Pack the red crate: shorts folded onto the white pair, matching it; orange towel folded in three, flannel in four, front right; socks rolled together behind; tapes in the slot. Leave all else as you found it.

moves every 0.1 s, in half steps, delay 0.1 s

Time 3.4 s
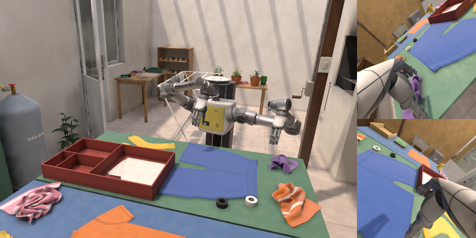C520 R539645642500600500450500413104t509490633i525612635m507613635r489613631e480611713 L655664620500600500550500587104t509510633i525388635m507387635r489387631e716670689

R498498502 L498498502
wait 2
R501500504e501498496 Le500498502
Re499496496
Re499494496 Le501496504
Re497494495 L501500504e501498506
Le501496506
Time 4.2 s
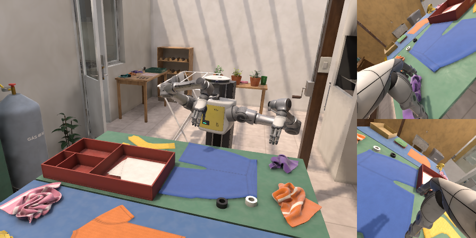C520 R539645643500600500450500413104t509490633i525612635m507613635r489613631e479609712 L655664621500600500550500587104t509510633i525388635m507387635r489387631e717669689

Re497492495 Le502494508
Re497490495 Le502492508
R498498502e497486495 L498498502e502490508
Re496486493 Le502490510
Re496486493 Le502488510
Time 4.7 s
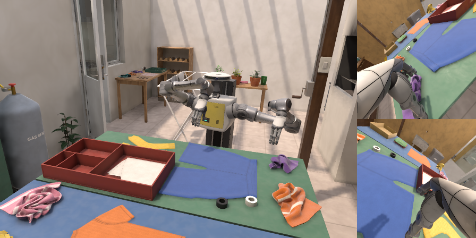C520 R539645643500600500450500413104t509490633i525612635m507613635r489613631e478606711 L655664620500600500550500587104t509510633i525388635m507387635r489387631e717667692

Re496484493 Le501488512
Re496484493 Le501488512
Re496482493 Le501486514
Re496484491 Le501486514
Re496482491 Le499484515
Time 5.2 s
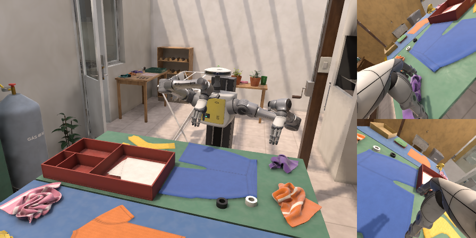C520 R539645643500600500450500413104t509490633i525612635m507613635r489613631e476601709 L655664621500600500550500587104t509510633i525388635m507387635r489387631e717663695

Re496480491 Le499484516
Re496480493 Le499482516
Re498480492 Le499482516
Re498482492 Le499482515
Re498482492 Le499484515
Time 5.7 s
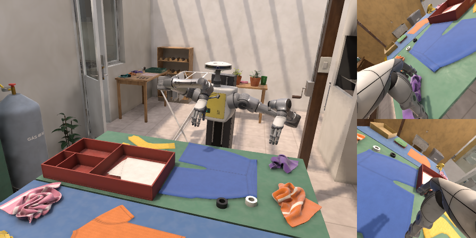C520 R539645642500600500450500413104t509490633i525612635m507613635r489613631e475595708 L655664621500600500550500587104t509510633i525388635m507387635r489387631e717658700

Re498484492 Le497484515
Re498482492 Le497482515
Re498482492 Le497480515
Re498482492 Le497480515
Re500482492 Le495480515
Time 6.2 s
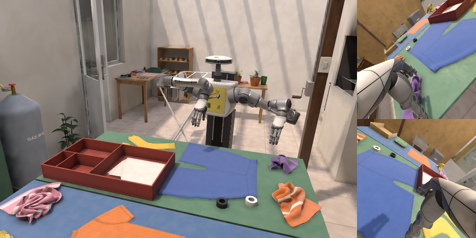C520 R539645642500600500450500413104t509490633i525612635m507613635r489613631e474590706 L655664620500600500550500587104t509510633i525388635m507387635r489387631e717653704

Re500480492 Le495480515
Re500482492 Le495480515
Re501482494 Le495480513
Re501484494 Le495480513
Re501484494 Le494480511
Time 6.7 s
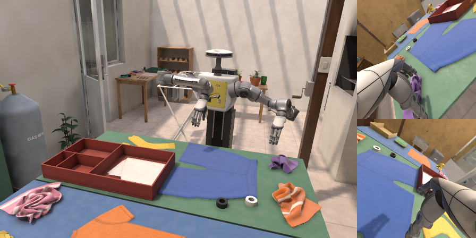C520 R539646643500600500450500413104t509490633i525612635m507613635r489613631e474584704 L655664620500600500550500587104t509510633i525388635m507387635r489387631e715647708

Re501484494 Le492482512
Re501484494 Le492480512
Re503484493 Le492478512
Re503484493 Le492480512
Re501486496 Le492484510
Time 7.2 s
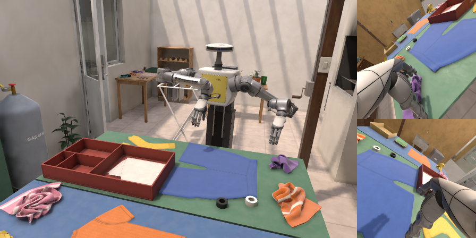C520 R539646642500600500450500413104t509490633i525612635m507613635r489613631e474580703 L655664620500600500550500587104t509510633i525388635m507387635r489387631e713642712

Re501488496 Le493486508
R499496504e502490498 Le495488505
Re502492498 Le495490503
Re502494498 Le495490503
hold
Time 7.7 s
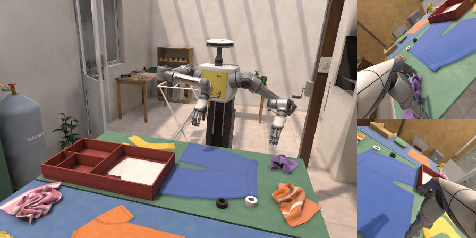C520 R539645643500600500450500413104t509490633i525612635m507613635r489613631e474577703 L655664620500600500550500587104t509510633i525388635m507387635r489387631e712639714

Re503496497 Le496492501
R500496502 L498494502
hold
hold
hold
hold
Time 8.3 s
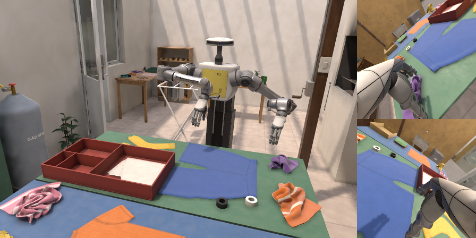C520 R539645643500600500450500413104t509490633i525612635m507613635r489613631e475576702 L655664620500600500550500587104t509510633i525388635m507387635r489387631e712637714

B501500501
B508502511
R498498502 L500498502 B521505528
B533509544
B541512554
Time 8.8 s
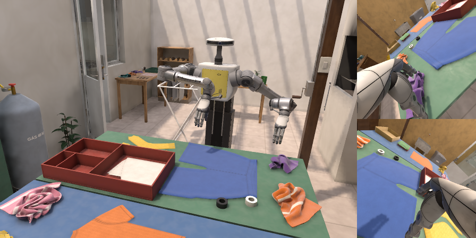C520 R547645632500600500457500410104t509490633i525612635m507613635r489613631e478576686 L664663619500600500543500590104t509510633i525388635m507387635r489387631e714637716

B542512556
B537510551
B526507537
B513504518
hold
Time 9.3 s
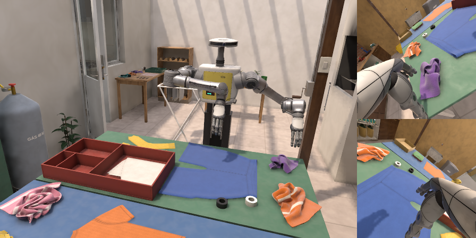C520 R566646610500600501471501404104t509490633i525612635m507613635r489613631e489576654 L684664615500600500529500596104t509510633i525388635m507387635r489387631e718637720

hold
hold
hold
hold
hold
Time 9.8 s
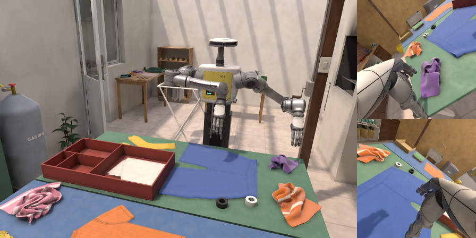C520 R566645610500600500471500404104t509490633i525612635m507613635r489613631e489576654 L684664615500600500529500596104t509510633i525388635m507387635r489387631e718637719

hold
R494502511t500501500i500499500m500499500r500499500 L490498502t500499500i500501500m500501500r500501500
R490510519t500505501i500497501r500497500 L480502500t500495501i500503501r500503500
R483516526498500500500t500502500i500499500m500499500r500499500 L469508497498500500500t500498500i500501500r500501500
R476520532t500503500i500496500m500496500r500497500 L460510496t500497500i500504500m500504500r500504500
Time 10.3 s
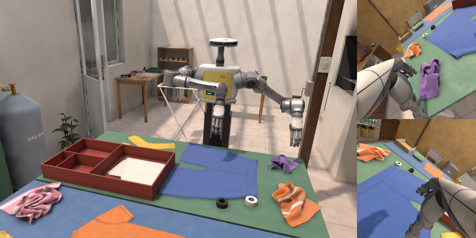C520 R564647613500600500471500404101t509494634i525610636m507612635r489611631e487577655 L680665614500600500529500596101t509506634i525390636m507388635r489389631e717639718

R472528541t500503500i500497500m500495500r500495500 L450512496498500500500t500497500i500505500m500505500r500505500
R469532547498500500500t501504500i500499499m500495500 L442512496t501496500i500505500m500505500r500505500
R468532550t501505500i500499498m500495500r500495500 L440514495496500501500t501495500i500504500m500505500r500505500
R468532550498500502500t501505500i500498498m500495500r500495500 L440516495t501495500i500504500m500505500r500505500
R468532552498500502500t501505500m500495500r500495500 L439516493t501495500i500504500m500505500r500505500
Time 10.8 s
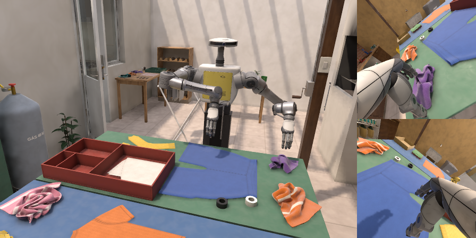C520 R556656625499600498471498404086t510500634i524601636m506604635r489604631e480581658 L665669613500600498529502596087t510500634i525398636m506396635r489397631e712646712

R468532550498500500500t501505500i501501499m500495500r500495500 L439514493498502500500t501495500i500504500m500505500r500505500
R468534550498500500500t501505500i501498500m500495500r500495500 L440514495496502501500t501495500i500505500m500505500r500505500
R468534550t501505500i500496500m500495500r500495500 L440514495t501495500i500505500m500505500r500505500
R468534550498502500500t501505500m500495500r500495500 L440516495497500503500t501495500i500505500m500505500r500505500
R470532549t501505500i500495500m500495500r500495500 L440516495t501495500i500505500m500505500r500505500
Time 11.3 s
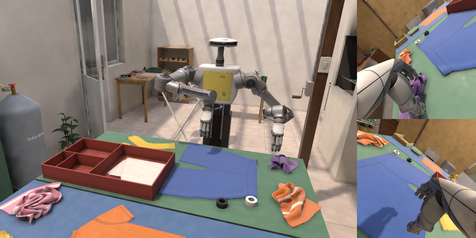C520 R547665638499600495471495404073t512508634i525597636m506596635r489596631e474586661 L649674610499600496529505596072t512492634i525405635m506404635r489405631e704654705

R470532549498500502500t501505500i500496500m500495500r500495500 L440514495498500500500t501495500i500505500m500505500r500505500
R468534550498500502500t501505500i500495500m500495500r500495500 L439514493498500500500t501495500i500505500m500505500r500505500
R468534550498500500500t501505500i500496500m500495500r500495500 L439516493496500501500t501495500i500505500m500505500r500505500
R470532549498500500500i500495500m500495500r500495500 L440516495t501496500i500505500m500505500r500505500
R470532551498500502500t501504500i500495500m500495500r500495500 L440514495t501496500i500505500m500505500r500505500
